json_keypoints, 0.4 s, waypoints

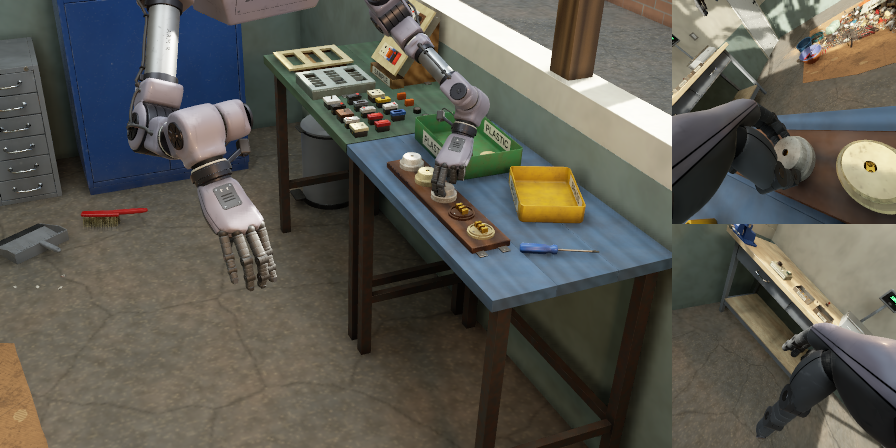R 592 -425 1087, 0 0 -100, 100 0 0, 96, tips 15 -12 123, 26 105 124, 5 106 125, -16 106 122, -40 102 103. L 237 387 809, -1 0 -100, -37 93 0, 43, tips 15 -17 124, 23 -76 125, 5 -75 125, -12 -41 58, -27 -38 53. Base. Camera 1579 -1010 1820, -68 53 -50, 62 79 0
{"right": {"points": [592.0, -424.8, 1206.5, 534.0, -424.7, 1086.5, 650.0, -424.7, 1086.5], "thumb": [15.0, -12.0, 123.1], "index": [25.9, 105.4, 124.4], "middle": [5.0, 106.3, 125.3], "ring": [-16.1, 106.2, 121.7], "little": [-39.7, 102.0, 103.2]}, "left": {"points": [238.0, 387.4, 928.7, 225.0, 416.8, 808.9, 248.5, 358.0, 808.6], "thumb": [15.3, -17.3, 124.3], "index": [23.1, -76.1, 125.2], "middle": [5.0, -75.3, 124.9], "ring": [-11.5, -40.7, 57.9], "little": [-27.3, -38.4, 53.0]}, "base": [0.0, 0.0, 0.000]}

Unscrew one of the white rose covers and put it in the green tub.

{"right": {"points": [592.1, -424.5, 1206.6, 534.1, -424.6, 1086.6, 650.1, -424.6, 1086.6]}, "left": {"points": [236.7, 388.5, 927.8, 213.4, 397.5, 807.9, 258.8, 379.5, 807.7], "thumb": [18.5, -51.4, 114.3], "index": [21.1, -57.3, 121.2], "middle": [5.0, -58.5, 119.9], "ring": [-11.5, -41.4, 56.4], "little": [-27.4, -39.6, 51.4]}, "base": [0.1, -0.1, 0.000]}
